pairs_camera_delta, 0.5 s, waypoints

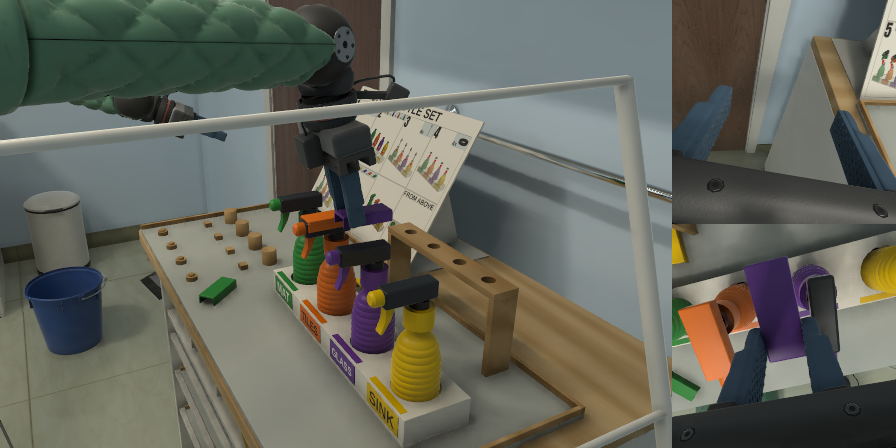R 17 -15 765, 19 88 44, 42 33 -84, 28. L -282 -224 1474, 89 29 35, 24 36 -90, 78. Base. Camera 498, 0 -93 -38

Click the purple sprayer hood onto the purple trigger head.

R: position x=+0 y=+9 z=-15 rotation rx=+0.4 ry=+1.7 rz=+0.7 grip=-28 | L: position x=+0 y=+0 z=+0 | base forward=+0 left=+0 turn_left=-0.1
